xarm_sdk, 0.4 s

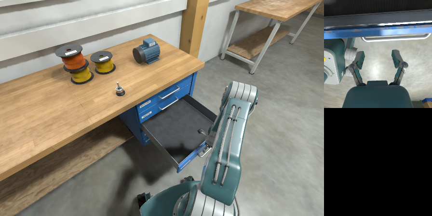R 335 -292 123, -1 1 -100, 36 -93 -1, 55. Base. Camera 16 128 1028, 63 -21 -75, -31 -95 0
arm.set_servo_cartesian([335.1, -292.4, 122.6, -179.4, 0.4, 21.2])
arm.set_gripper_position(670)
base.move(0.0, 0.0, 0.0)

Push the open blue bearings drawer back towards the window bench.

arm.set_servo_cartesian([337.5, -291.7, 95.9, -179.7, 0.3, 21.2])
base.move(-0.2, 0.1, 0.0)
